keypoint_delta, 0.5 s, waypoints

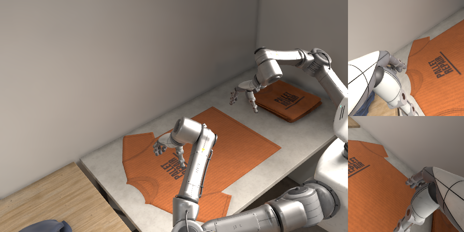R 234 916 1266, 0 100 0, -70 0 71, 104, tips 9 -10 133, 25 112 135, 7 113 135, -11 113 131. L -84 939 992, 0 100 0, 70 0 -71, 104, tips 9 10 133, 25 -112 135, 6 -113 135, -11 -113 131. Base. Camera 1195, -5 60 80, 100 8 0

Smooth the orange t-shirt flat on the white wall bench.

R498500500500500500500500500 L498500500 B496623443
